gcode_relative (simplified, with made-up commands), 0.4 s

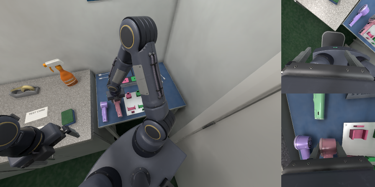R 405 -187 55, 14 6 -99, -44 -89 -11, 45. L 252 125 308, 0 0 -100, 2 -100 0, 110. Base. Head -45 58. Camera 21 -49 736, 38 -38 -85, -71 -71 0

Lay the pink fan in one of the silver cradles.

T1 G91 G1 X-8.2 Y0.0 Z20.3 A-4.0 B0.8 C27.9 S35.2
T2 G91 G1 X0.0 Y-0.1 Z0.0
